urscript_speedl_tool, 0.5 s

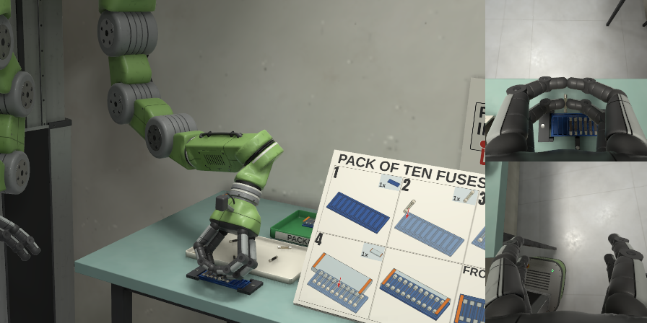R -416 534 1168, 54 82 -19, -51 13 -85, 126, tips 18 -74 147, 18 74 147, -18 74 147, -18 -74 147. L -24 551 1208, -28 83 -48, -86 0 51, 0, tips 18 7 130, 18 -6 130, -18 -9 130, -18 8 131. Base. Camera 590, 1 26 97, 100 -4 0

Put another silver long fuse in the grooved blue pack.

speedl(in_tool([0.000, 0.000, 0.000, 0.00, 0.00, 0.00]), a=5) # right
rq_move(0) # right
set_thumb([0.000, 0.000, 0.000]) # right
set_index([0.000, 0.000, 0.000]) # right
set_middle([0.000, 0.000, 0.000]) # right
set_ring([0.000, 0.000, 0.000]) # right
speedl(in_tool([-0.064, 0.002, -0.020, -0.01, 0.00, 0.01]), a=5) # left
rq_move(255) # left
set_thumb([0.000, 0.000, 0.000]) # left
set_index([0.000, 0.000, 0.000]) # left
set_middle([0.000, 0.000, 0.000]) # left
set_ring([0.000, 0.000, 0.000]) # left
set_base([0.000, 0.000, 0.000])
